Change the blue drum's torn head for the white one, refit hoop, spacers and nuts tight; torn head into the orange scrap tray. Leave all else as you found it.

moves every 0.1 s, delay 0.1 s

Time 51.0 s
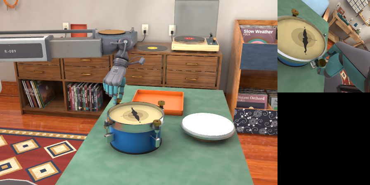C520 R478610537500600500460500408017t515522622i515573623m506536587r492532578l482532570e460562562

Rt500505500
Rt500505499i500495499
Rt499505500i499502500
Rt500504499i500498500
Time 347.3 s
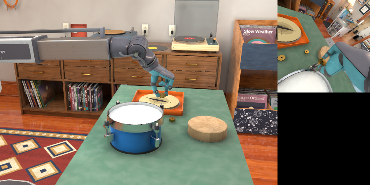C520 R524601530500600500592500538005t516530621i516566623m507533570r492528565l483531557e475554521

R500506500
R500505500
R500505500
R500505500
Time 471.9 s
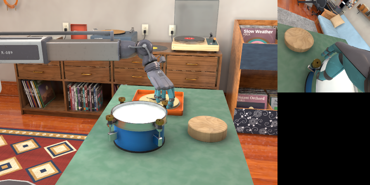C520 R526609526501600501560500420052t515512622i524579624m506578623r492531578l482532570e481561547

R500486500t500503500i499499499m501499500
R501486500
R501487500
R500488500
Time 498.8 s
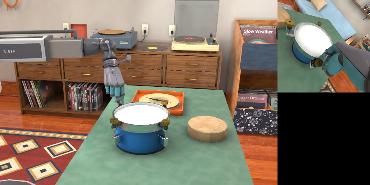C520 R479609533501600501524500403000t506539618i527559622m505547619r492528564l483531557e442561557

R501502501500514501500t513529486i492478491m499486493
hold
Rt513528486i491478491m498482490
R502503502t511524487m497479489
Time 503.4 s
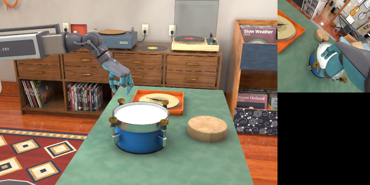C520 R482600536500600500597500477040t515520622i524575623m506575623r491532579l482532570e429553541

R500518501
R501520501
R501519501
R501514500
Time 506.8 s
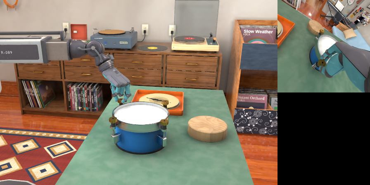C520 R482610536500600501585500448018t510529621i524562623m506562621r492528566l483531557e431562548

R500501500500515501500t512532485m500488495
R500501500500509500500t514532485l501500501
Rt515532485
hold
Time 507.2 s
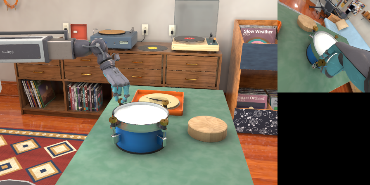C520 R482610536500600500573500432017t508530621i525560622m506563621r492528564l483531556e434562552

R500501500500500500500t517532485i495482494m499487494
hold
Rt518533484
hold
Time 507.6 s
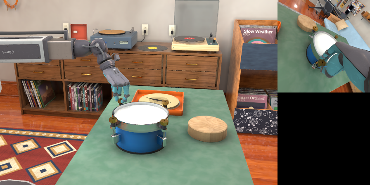C520 R482610536501600500573499432017t508530621i524560622m506563621r492528564l483531556e433562552

hold
Rt511519493i498489497m500493497
Rt501502500i500499500m500499500r500500499l500500501
Rt500499500i500501500m500501500r501500500l501500500
Rr499500500l501500500
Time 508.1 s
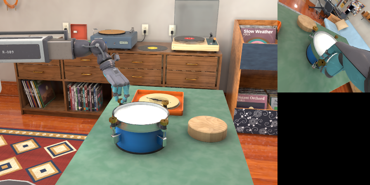C520 R482610536501600500573500432018t509529621i525561623m506563621r492528564l483531556e433562552

R500501500t501499500i499501500m500501500r499500500l501500500
Rr499500500l499500500
Rt501496499i499504500m500504500
Rt504492500i499510500m500511501r500501505l500499505
Rt505491500i499515499m500513501r500501506l500500507
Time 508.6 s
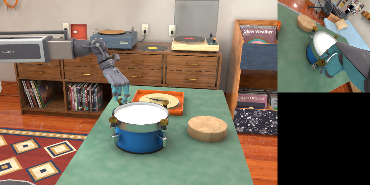C520 R482609536501600500573500432024t508527621i524564623m506566622r492528565l483531556e434561552

Rt505495501i500510499l500501508
Ri500504500m500504501r500501503l500500505
Ri501499500m500500501r500501503l500500506
Rt501501500m500498500r500501503l500500505
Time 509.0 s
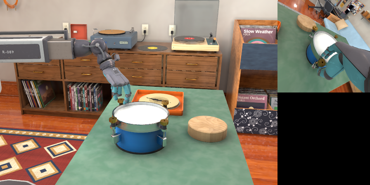C520 R482609536501600500573500431044t514519622i523577623m506578623r492529572l483531563e434561552

Rm500497500r500501503
R501500500r500501503
Rr499501503l500501502
R500500500l500501502
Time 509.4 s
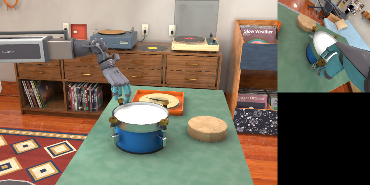C520 R482609536501600500573500431041t514520622i524575623m506576623r492531576l482531568e434561552

R500500500l500501502
R500495500t500496500i500504500m500504500l500501502
R501487500t500492500i500508500m500508500
R498476500t500489501i500510501m500511500
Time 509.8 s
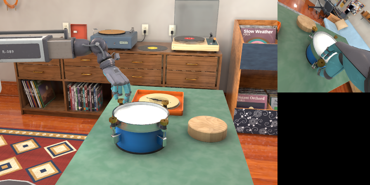C520 R482608536501600500573500431041t515520622i524576623m506576623r491532578l482532569e434560552

R493464501t501488500i500511500m500511500
R486454501m500508500
R480448502
R477450502500500501500t500498500
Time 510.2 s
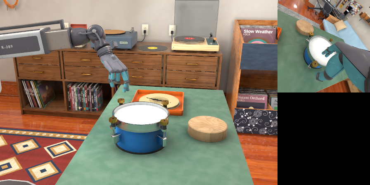C520 R479593537501600500573499431067t515507622i524588623m506588623r491532579l482532570e431548553

R478457502
R482471502
R486487502
R492499501
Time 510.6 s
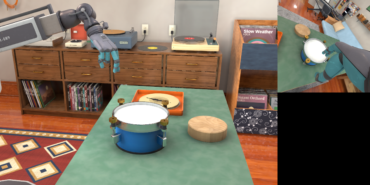C520 R469574537500600500573500431070t515505622i524589623m506590623r491532579l482532570e423533553

R497502500
hold
hold
hold
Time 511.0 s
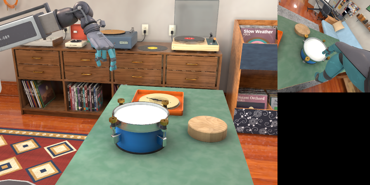C520 R467574538500600500573500431070t515505622i524589623m506590623r491532579l482532570e420532554

hold
hold
hold
hold
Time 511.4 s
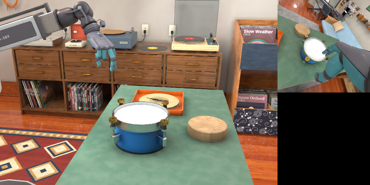C520 R467574538500600500573500431070t515505622i524589623m506590623r491532579l482532570e420532554

hold
hold
hold
hold
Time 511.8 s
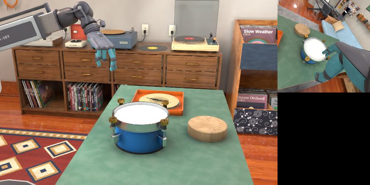C520 R467574538500600500573500431070t515505622i524589623m506590623r491532579l482532570e421532554

done
